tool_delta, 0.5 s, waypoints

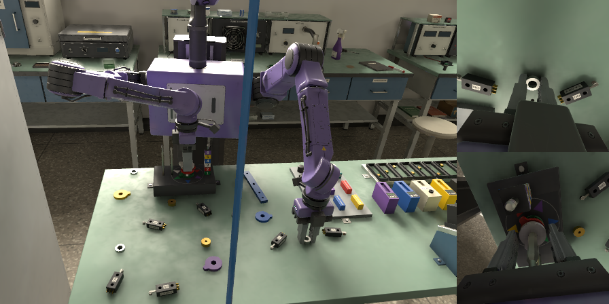R -101 608 959, 0 100 0, 13 0 -99, 52. L 255 682 714, 0 100 0, -99 0 -16, 22. Base. Camera 698, 3 51 86, 100 -5 0

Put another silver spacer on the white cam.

R497507420 L445556420500500500478 B500500500
